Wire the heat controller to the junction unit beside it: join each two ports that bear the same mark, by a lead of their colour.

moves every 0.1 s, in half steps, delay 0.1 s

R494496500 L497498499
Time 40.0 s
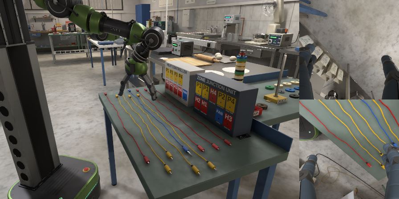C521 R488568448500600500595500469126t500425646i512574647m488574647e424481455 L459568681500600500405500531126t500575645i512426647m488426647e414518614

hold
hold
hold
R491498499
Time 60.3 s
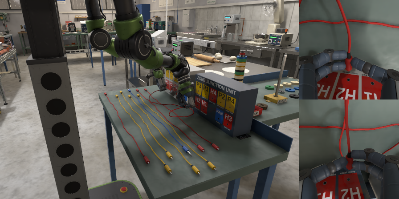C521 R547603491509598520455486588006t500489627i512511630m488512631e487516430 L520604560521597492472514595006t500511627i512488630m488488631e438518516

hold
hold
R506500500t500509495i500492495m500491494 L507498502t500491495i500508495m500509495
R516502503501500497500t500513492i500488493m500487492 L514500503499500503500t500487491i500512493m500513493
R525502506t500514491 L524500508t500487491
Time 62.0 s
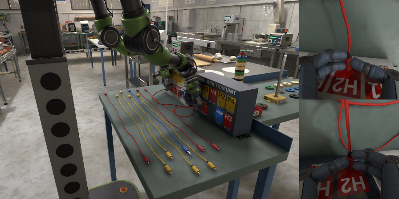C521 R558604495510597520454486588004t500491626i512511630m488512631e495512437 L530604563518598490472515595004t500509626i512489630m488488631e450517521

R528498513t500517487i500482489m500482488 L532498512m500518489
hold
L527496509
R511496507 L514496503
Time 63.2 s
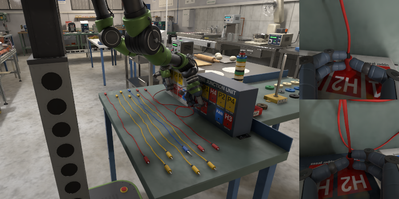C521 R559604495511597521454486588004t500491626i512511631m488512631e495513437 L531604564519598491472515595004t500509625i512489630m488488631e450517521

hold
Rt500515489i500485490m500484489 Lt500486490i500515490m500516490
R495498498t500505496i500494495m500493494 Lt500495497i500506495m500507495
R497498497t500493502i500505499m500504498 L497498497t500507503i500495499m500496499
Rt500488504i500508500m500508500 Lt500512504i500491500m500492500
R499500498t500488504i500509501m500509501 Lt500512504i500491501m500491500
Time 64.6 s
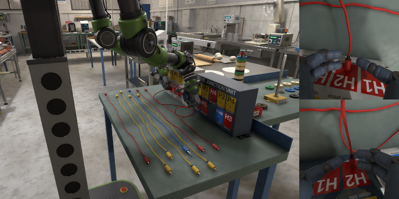C521 R555600491513597519463487592024t500479630i512520630m488520631e491515433 L525600562519598493462513592024t500521630i512480631m488480631e445518519

R484476431496548501500 L451476507501452502500
R489482423497550503500 L452480513501450504500
R494486417497550503500 L450484516503450503500
R498490411496550501500 L454488521503450503500
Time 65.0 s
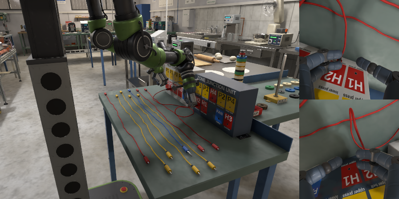C521 R552596481516598514489488599024t500479630i512520630m488520631e487516427 L518596564519598499439513579024t500521630i512480631m488480631e440518517

R503494408496548501500 L456494524503450503500
R510498405498548501500 L459498528501450504500
R514504404498548501500 L460502529501450504500
R517508405496550501500 L463506533503452503500
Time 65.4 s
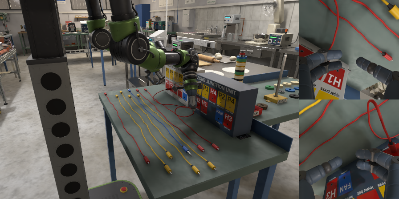C521 R552594466518598508517489598024t500479630i512520630m488520631e484518421 L510595568517598506419510558024t500521630i512480631m488480631e440518517

R519510404496550501500 L463510534503452503500
R519514404496550501500 L466514536503452503500
R519516406496550501500 L468516535501450502500
R521520412496550501500 L470520534503450501500
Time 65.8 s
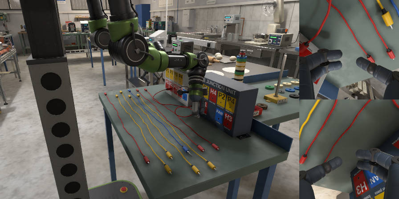C521 R555596450519598501544491589024t500479630i512520630m488520631e483518418 L504596573513599511406508534024t500521630i512480631m488480631e441518519

R523522417496548501500 L474522533503450501500
R523526422496548501500 L475524532503450503500
R521528429496548501500 L479526531501452504500
R520528438496548501500 L481528530501452504500
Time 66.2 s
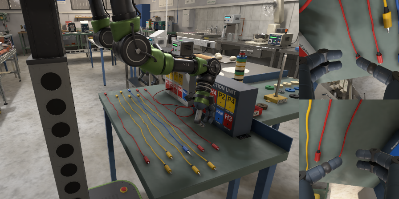C521 R559600436517598494567493574024t500479630i512520630m488520631e487518417 L500600579508598516400507506024t500521630i512480631m488480631e445517522

R517528447496548499500 L484528525503454503500
R513526459497544499500 L487528522503456503500
R508524469498538501500 L491524516503462501500
R505520479498530501500 L491520512500470500500
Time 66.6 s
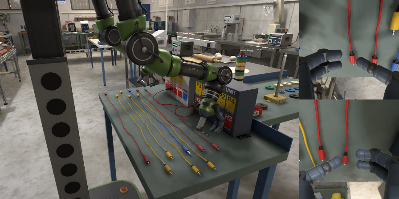C521 R562605427514598488584494553024t500479630i512520630m488520631e493516417 L497605584502598518402506480024t500521630i512480631m488480631e451516528

R504516488498522501500 L494514506500478500500
R502510493500514500500 L497508503500486500500
hold
hold
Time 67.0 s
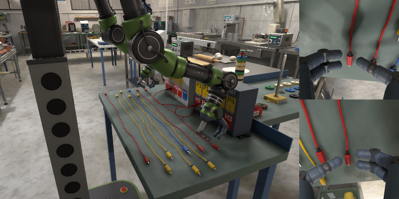C521 R563608424512598485591495540024t500479630i512520630m488520631e497515418 L496608586499598519406505465024t500521630i512480631m488480631e454514531

hold
R499500496 L497500503
R501502491 L495504508
R502508487 L494510513
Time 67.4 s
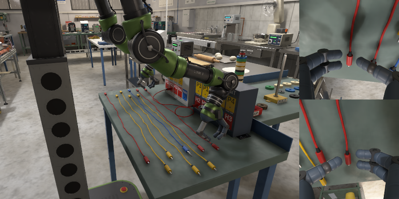C521 R563608424512598486592495539024t500479630i512520630m488520631e497515418 L496608586498598519407505464024t500521630i512480631m488480631e454514532

R503514486500498500500 L493514515500498500500
R503522486 L494522513
R502528489 L493526511
R503528490 L495528508
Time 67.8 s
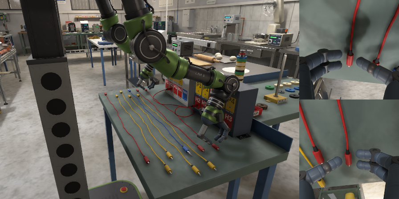C521 R564611421512598486592495540024t500479630i512520630m488520631e499515418 L495611588498598518407505464024t500521630i512480631m488480631e456513534

R499526492 L496524506
R500518494 L496518501
hold
hold
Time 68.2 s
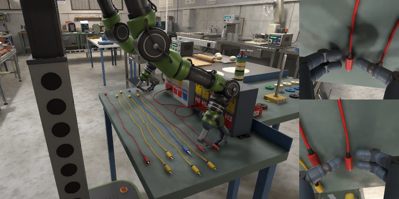C521 R564614420512598486592495540023t500480628i512520630m488520631e502514418 L495614589498598518407505463023t500520629i512480631m488480631e458512537

Rt500498502
hold
Rt500497502 Lt500502502
R500504500499500498500t500503501i500495500m500495500 Lt500497502i500505500m500505500
Lt500497501
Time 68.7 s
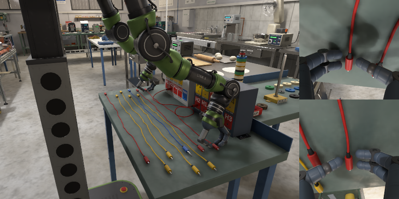C521 R564614420511598486592495540023t500480628i512520630m488520631e502514418 L495614589498598518407505463023t500520628i512480631m488480631e459512537

Rm500495500 Lt500496501i500505500m500505500
Rt500503502i500496501m500495500 Lt500497501i500505500m500506499
Rt500503502i500496501m500495500 Lt500497501i500504500
Rt500503502i500496501m500495500 L497504499t500497502i500504501m500505500
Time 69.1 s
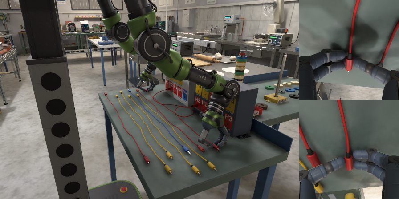C521 R564615420512598485592495540013t500484628i512515630m488515631e502514418 L495615590498598518407505464013t500515628i512486630m488486631e459512537

Rt500501501i500495500m500498500 Lt500502502i500504501m500499500
Rt500499501i500499500 Lt500502502i500499501m500501500
Rt500503498i500498498m500497498 Lt500498499i500502499m500504498
Rt500507496i500496497m500494496 Lt500494496i500504497m500507496
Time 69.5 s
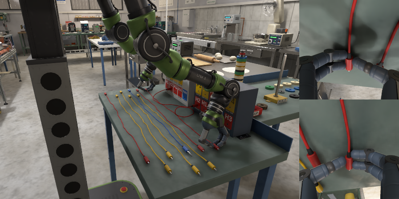C521 R564614420512598485592495540008t500486629i512511631m488512631e502514418 L495614590498598518407505464009t500514628i512489630m488487631e459512537

Rt500509495i500494497m500492496 Lt500491495i500506497m500508496
hold
hold
Ri500494497
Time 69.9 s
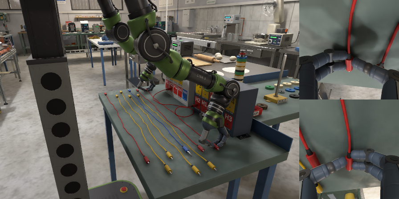C521 R564615420512598485591495540006t500488627i512511629m488511630e502514418 L495615590498598518407505464006t500512627i512489629m488489630e459512537

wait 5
R497492499 L497492499
R497482499500498500500 L497484499500502500500
R496474499500490500500t500506497i500495498m500494497 L497474497500510500500
R492468503502480499500t500505498i500496498m500495497 L496466495500520500500t500496498i500504498m500506497
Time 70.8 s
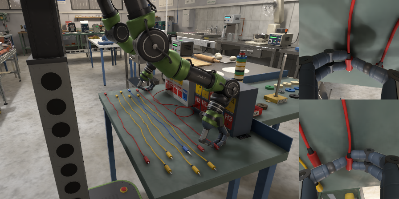C521 R564613420512598485591495541006t500488627i512511630m488511630e501514418 L495614590498598518407505464006t500512627i512489630m488489630e458512537

R486464509502468499500 L495462491499534498500
R483460517502458499500 L495458487499542498500
R479460529502452499500 L498460484499548496500
R476462540504450499500 L503462480499550496500
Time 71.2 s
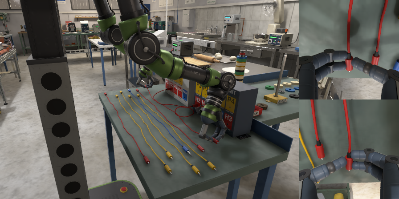C521 R563608422515598489582494556006t500488628i512511630m488511630e494516417 L495608588503598518402506482006t500512627i512489630m488489630e452515531

R477468553504450499500 L507468478499552496500
R476472562504450499500 L512472474499552498500
R474478569502450499500 L516478473499552498500
R474482575502450499500 L518482472499550498500
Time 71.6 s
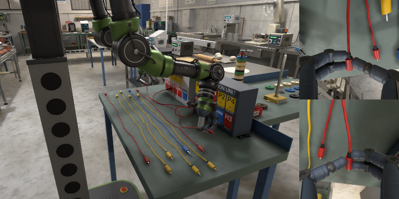C521 R559602431518598495563492577006t500488628i512511630m488511630e486518416 L496602585509598515401507511006t500512627i512489630m488489630e445517524

R474486582502448499500 L521486469499550496500
R475488585504448499500 L521488471499550496500
R476492587504450501500 L525492470499552496500
R476496587504450501500 L528494473499552496500
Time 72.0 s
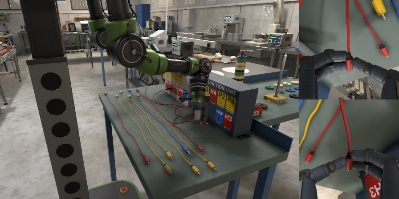C521 R555600445519598501538491592006t500488628i512511630m488511630e482518416 L500600580514598511408509538006t500512627i512489630m488489630e441518520

R481498588504450501500 L528498473499552496500
R482502587504450499500 L531500474499550496500
R487504583504450499500 L532504476499550496500
R491506580504450499500 L532506478499550496500
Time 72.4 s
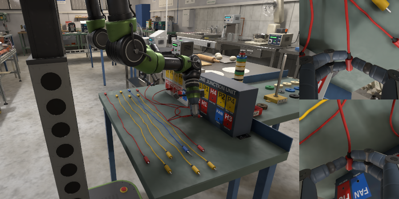C521 R552600460517598508511490599006t500488628i512511630m488511630e482518418 L505600576518598505423511563006t500512627i512489630m488489630e438518517

R495508574504448501500 L532508482499550496500
R499508568504448501500 L531510485499550496500
R503510556504450501500 L530510489499550496500
R508510546504454499500 L530510494499548496500
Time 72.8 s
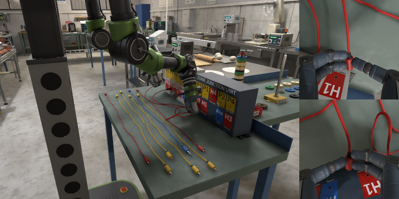C521 R551601472514598515482488598006t500488628i512511630m488511630e484518421 L511602573520598499445513582006t500512627i512489630m488489630e438518517

R510512533504460499500 L525510498499542498500
R511510524504466499500 L522508501499534498500
R509508514502474499500 L515506501501526497500
R509504507502480499500 L510504503501518497500
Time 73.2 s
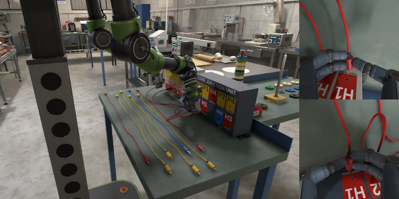C521 R553603478510598519460486591006t500488628i512511630m488511630e485517423 L515603572520598493465514593006t500512627i512489630m488489630e439518518

L504502501
L502500499499506498500
hold
hold
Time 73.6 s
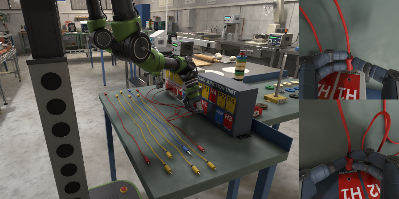C521 R554604479509598520454486588006t500488628i512511630m488511630e486517424 L516604572521597492472514595006t500512627i512489630m488489630e440518518

L499498498500500500500
hold
R503500501t500509494i500492496m500492495 L503498501t500491495i500507496m500508495
R510500503500498500500t500514491i500489494m500488493 L508498504500502500500t500487492i500511494m500512493
R517500507t500514491 L515498507500506500500t500487492
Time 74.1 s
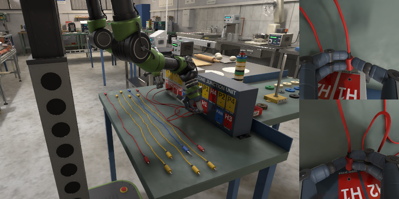C521 R554604479509598520454486588006t500488627i512511630m488511630e486517424 L516604573521597492472514595005t500511627i512489630m488489630e440518518

R522500507500496500500i500489494 L520500508500508500500m500513493
R524502508m500487493 L522500509501508502500i500512493m500513492
R527500509i500488493 L524500508
R525500510 L522498509t500488493
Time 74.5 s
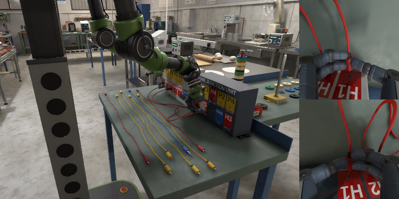C521 R558604480508598520453486587004t500490626i512511630m488511631e488516426 L520604574520598491476514596004t500510626i512490630m488489631e443518520

R522500507 L520498508
R517498507 L517498507
R517498505 L517498507
R517498507 L517498505
